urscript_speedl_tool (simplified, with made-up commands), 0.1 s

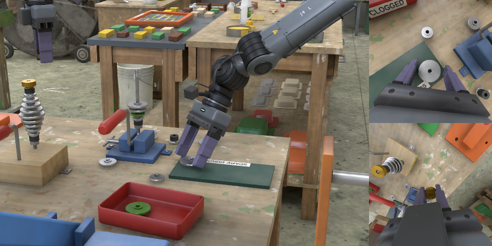R -333 281 1289, 0 100 0, -47 0 88, 27. L 13 486 1163, -43 87 -25, -50 0 86, 68. Base. Camera 513, 0 33 94, 100 0 0

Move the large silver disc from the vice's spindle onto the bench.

right: speedl(in_tool([0.000, 0.000, 0.000, 0.00, 0.00, 0.00]), a=5)
right: rq_move(255)
left: speedl(in_tool([0.036, 0.014, -0.057, 0.00, 0.00, 0.00]), a=5)
left: rq_move(71)
set_base([0.000, 0.000, 0.00])
